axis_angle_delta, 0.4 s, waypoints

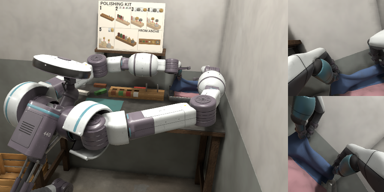R 1090 -358 909, 54 6 -84, 74 45 51, 0, tips 21 54 154, 31 70 156, 6 59 154. L 1020 -191 924, 49 -1 -87, -77 -47 -43, 0, tips 20 -48 153, 30 -65 155, 6 -73 153. Base. Camera -586 -866 1582, 78 46 -43, 52 -85 3

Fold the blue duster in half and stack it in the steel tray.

right position: 0.0 0.0 -0.1; rotation: 0.11 0.81 0.58 0.1; gripper: 0.1; thumb: 0.1 1.2 -0.4; index: -0.1 -1.2 -0.4; middle: 0.0 -0.3 -0.1
left position: 0.0 0.0 -0.1; rotation: 0.06 0.97 0.24 0.1; gripper: 0.0; thumb: 0.3 -1.2 -0.4; index: -0.1 1.1 -0.4; middle: 0.0 0.0 0.0
